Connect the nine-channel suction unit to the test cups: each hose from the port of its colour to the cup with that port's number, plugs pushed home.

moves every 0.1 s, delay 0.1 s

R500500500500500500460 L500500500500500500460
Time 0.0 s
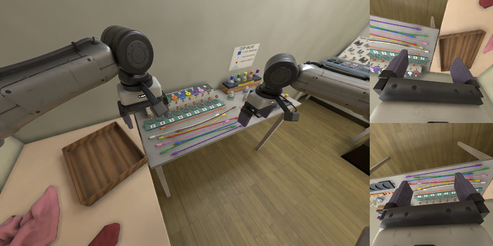C547 R568582336500600500411500455094e637550295 L477565317500600500411500455094e428532254

R497500499500498499460 L498501496499501500460
R492499497500495497460 L494502490497503500460
R486498494499492495460 L489503483494506501500
R480498491499488493460 L485504476491508501500
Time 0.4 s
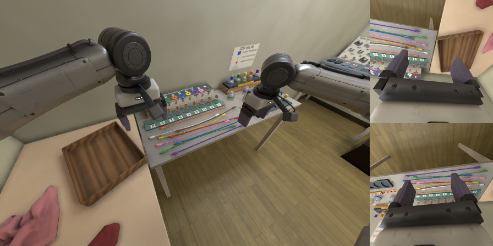C547 R566582335503600500413503451076e636549296 L476566314500600497409499458090e426533253

R476498490499486492460 L483505471490510501460
R474498490499484491465 L480505468489511501460e480500487
R474497489499484491500 L480505467489511501460e483491483
R473496489500484490500 L480505467488511501500e486484480
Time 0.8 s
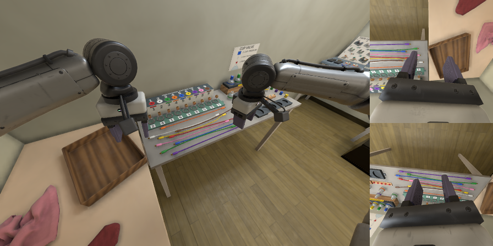C547 R556581331515599501426512434040e627542301 L468568302497598483404492473054e418534249

R473497489500484490500 L480505467488511501500e486486481
R473497490499484491500 L479504467488511501500e488487482
R473497490499483491500 L479504467488511501500e488490482
R473496490499483490500 L480505468489511501500e489489481
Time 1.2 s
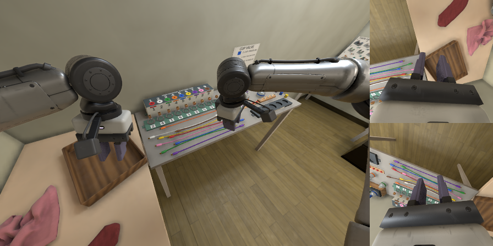C547 R544580326528596506447521418027e613534306 L460570287492594467401488491028e413528240

R473497489499484490500 L480505468489511501500e490490482
R472497490499484491500 L479504467488511501500e492487481
R473497490499484491500e462484503 L479504468488511501500e495484480
R473496490499484491500e460477497 L480504468489511501500e495485480
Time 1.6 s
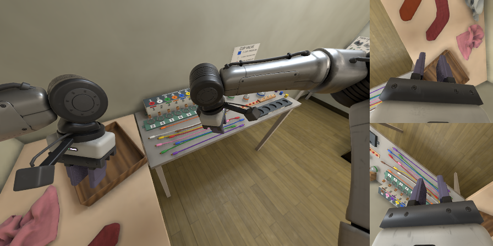C547 R533578321540591513472526408027e597527310 L451572273484587454401487509028e408523232

R473496490499484490500e460477495 L479504468489511501500e492493482
R473496490499484490500e461484496 L479504468488511501500e493492483
R474497491499485491500e464487495 L481504470489510501500e495492484
R477497492500486493500e467485491 L483503473491509501500e493497486
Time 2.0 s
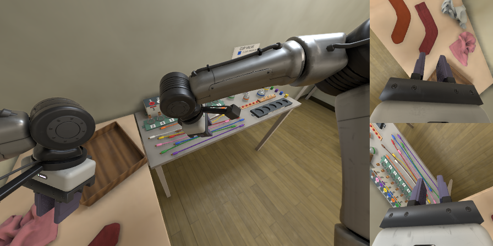C547 R520577316549584524501527404027e576518307 L442574257474577442405490529028e405518222

R482497494500489494500e474487491 L486503480493507501500e493500490
R487498496500493496500e482493494 L491502486495505501500e497498493
R493499498500496498500 L495501492497503500500e500497496
hold
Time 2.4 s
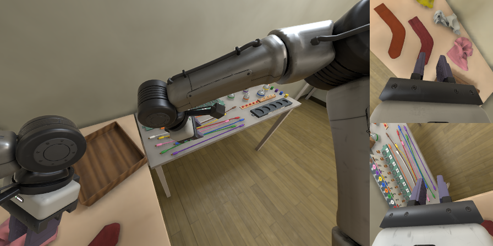C547 R514576314551581530514526405027e569514304 L438575251469572439408491537028e403517219

hold
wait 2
B503500500
B511500500
R499500501 B523500500
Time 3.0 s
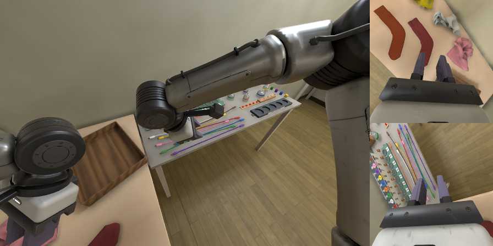C547 R514576314551580530515526405027e568514305 L437575250469572438408492538028e403517219

R499499502500500500500 B534500500
B544500500
B552500500
B559500500
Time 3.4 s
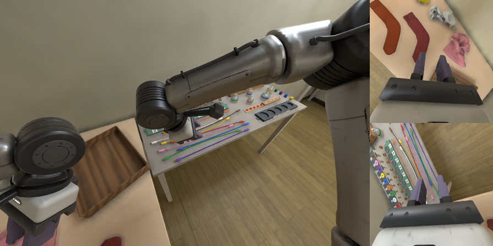C547 R514576314551580530515526405027e568514305 L437575250469572438408492538028e403517218

B564500500
B567500500
R499500501 B567500500
B566500500
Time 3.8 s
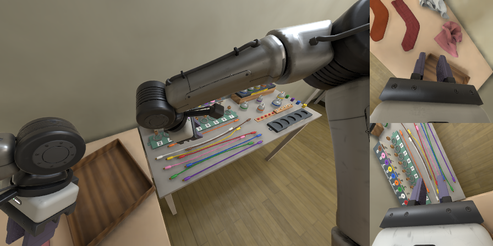C547 R514576314551580530515526405027e568514304 L437575251469572438408492538028e403517218

R500500500 B563500500
B558500500
B551500500
B542500500
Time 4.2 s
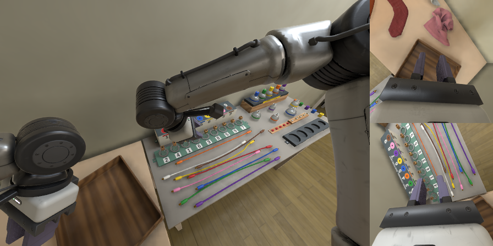C547 R514576314551580530515526405027e568514304 L437575251469572438408492538028e403517218

B533500500
B522500500
B510500500
B502500495
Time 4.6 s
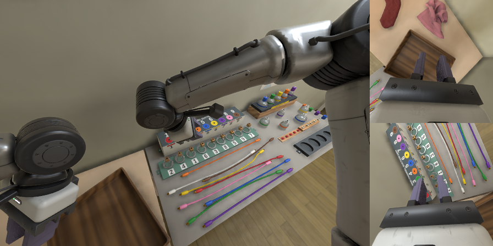C547 R514576314551580530515526405027e568514304 L437575251469572438408492538028e403517218

B499500484
B499500469
B500500455
B501500443
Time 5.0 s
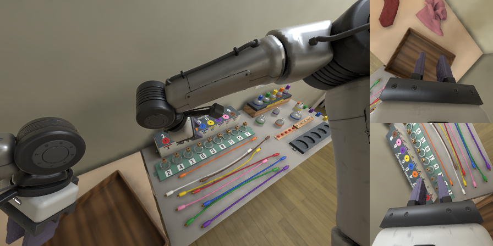C547 R514576314551580530515526405027e568514304 L437575251469572438408492538028e403517218

B501500435
B500500429
B500500426
B500500427
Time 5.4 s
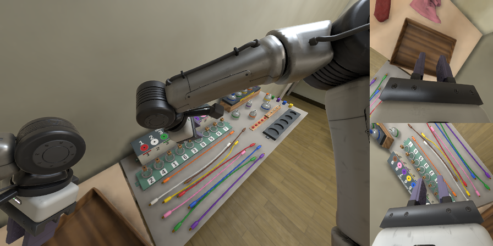C547 R514576314551580530515526405027e568514304 L437575251469572438408492538028e403517218

B500500432
B500500439
B500500450
B500500462
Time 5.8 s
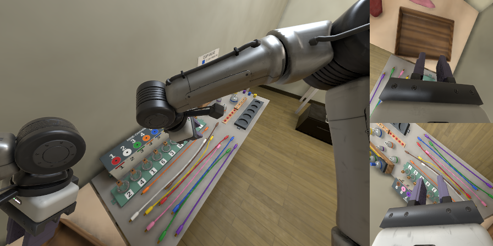C547 R514576314551580530515526405027e568514304 L437575251469572438408492538028e403517218

B500500477
B500500491
hold
hold
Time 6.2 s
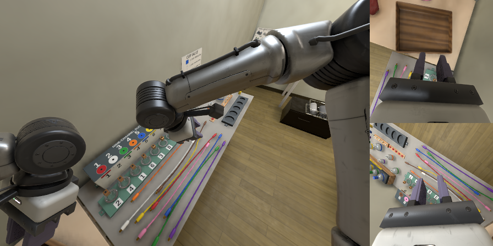C547 R514576314551580530515526405027e568514304 L437575251469572438408492538028e403517218

hold
hold
R500505507500497498500 L502505505499501500500
R501511516500494497500 L505511510
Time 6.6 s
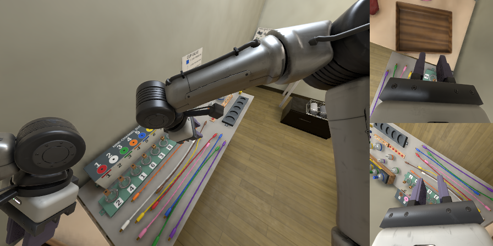C547 R514576314551580530516526405027e568514304 L437576251469572438408492538028e403517218

R502517526499491495500 L509517516498502500500
R503521533499488493500 L511521521497503500500
R503525538500486491500 L513525525496504501500
R502526541500485491500e494516510 L514527526496504501500
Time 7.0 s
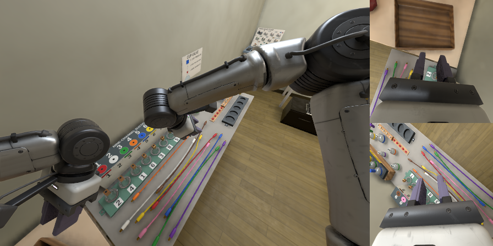C547 R514584326553576537532523408027e567519308 L441583258466570437409494541028e407521228

R502528542499484491500e493516510 L514529526496504500500
R502528542499484491500 L514529527497504500500
R502528542500484491500 L514528527497504500500
R502529542500484491500 L514529526496504500500e524523530
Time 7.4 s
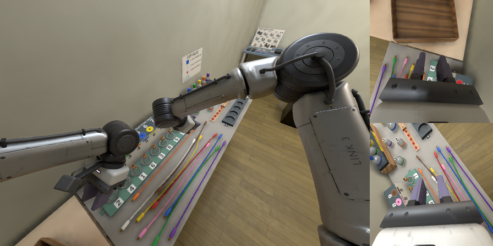C547 R515596344553569549554516417027e564527313 L447596270462566435412496547028e414530243

R501531541500484492500e499531514 L513531526496504500500
R501534539500485492500e504540517 L513535525497504501500
R502538536499487493500e504542516 L512538522498503501500
R501542532499488494500e503544514 L510542519498503500500
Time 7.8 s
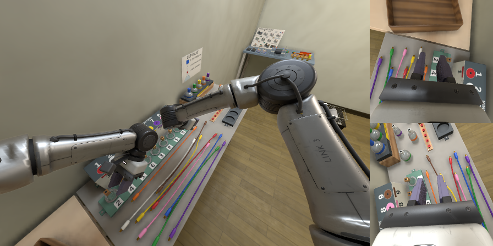C547 R515609361550563560572508431027e563540319 L453609281458562433415498552028e424541256

R500545527500490495500e501547512 L508545517498502500500
R501546521501492496500e500545509 L507545514498502500500
R501543516500494497500e498539506 L506542510
R500537512500495498500e499535504 L505536508500501500500
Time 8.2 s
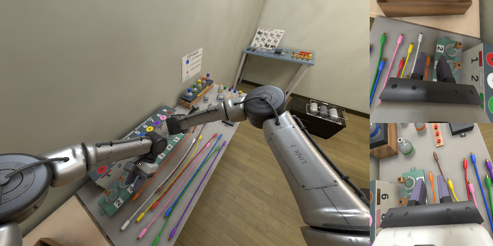C547 R515628372546560566581502441027e563559324 L456628288456559432416500554028e432556264

R499526509500497499500e499526502 L502526505500501500500
R500517505500498499500e500513500 L501517503
R500508503 L501509502
R500503501
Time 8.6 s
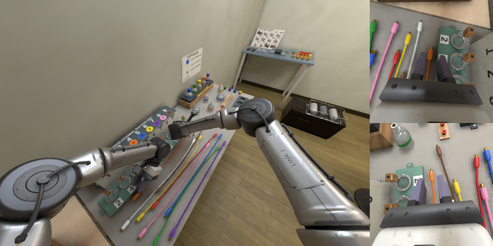C547 R515639375545559567583499445027e562570325 L457639290455559433417500555028e436565267

hold
R500501500 L500500500
hold
hold
hold
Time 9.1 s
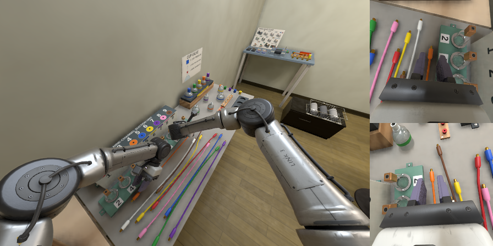C547 R515639375545559567583500445027e562570325 L457639290455559433417500555028e437566267

R503505505500500500493 L497503495499500500492
R507510511 L494507490499501500500
R509514513 L492510488
R508516511501501501500 L492511488
